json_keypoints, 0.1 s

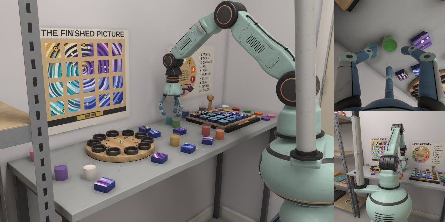R 536 -95 925, -1 0 -100, -19 98 0, 62, tips 0 -39 146, 34 19 147, -34 19 146. Base. Camera -167 1119 1297, 50 -83 -25, -85 -52 2
{"arm": {"points": [537.1, -95.1, 1045.4, 543.3, -135.5, 925.4, 527.8, -55.1, 925.5], "thumb": [0.0, -39.2, 146.1], "index": [33.7, 19.2, 146.7], "middle": [-33.7, 19.4, 146.3]}, "base": [0.0, 0.0, 0.000]}

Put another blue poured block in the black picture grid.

{"arm": {"points": [564.9, -39.2, 1044.4, 577.6, -77.9, 924.4, 551.1, -0.4, 924.5], "thumb": [0.0, -39.3, 146.1], "index": [33.9, 19.2, 146.7], "middle": [-33.8, 19.6, 146.3]}}
